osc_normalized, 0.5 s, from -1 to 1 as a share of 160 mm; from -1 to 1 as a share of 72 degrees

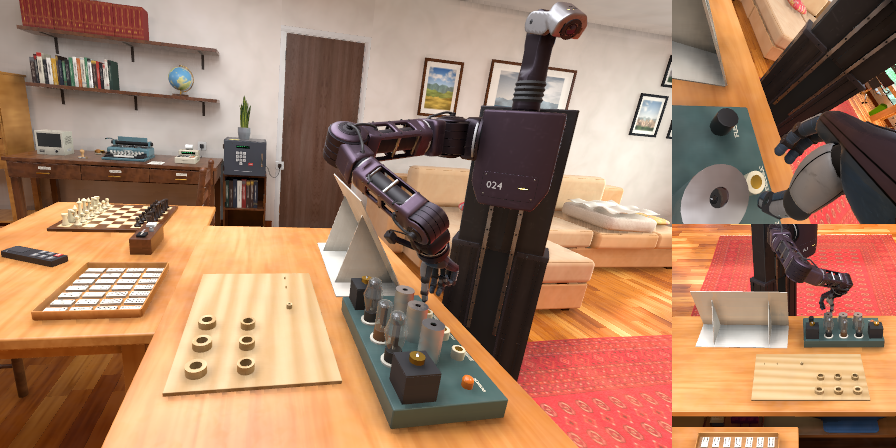R 323 -110 906, 3 3 -100, -98 19 -2, 38, tips 13 14 104, 20 64 105, 5 65 106, -8 34 54, -18 33 50. Base. Camera 1074 27 1259, -85 -44 -28, -48 88 8

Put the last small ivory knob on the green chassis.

[-0.001, -0.004, 0.377, 0.000, 0.000, 0.000, 0.04, 0.000, 0.000, 0.000, 0.000, 0.000, 0.000, 0.000, 0.000, 0.000, 0.000, -0.001, 0.009, 0.000, 0.000, 0.000, 0.000, 0.000, 0.000]
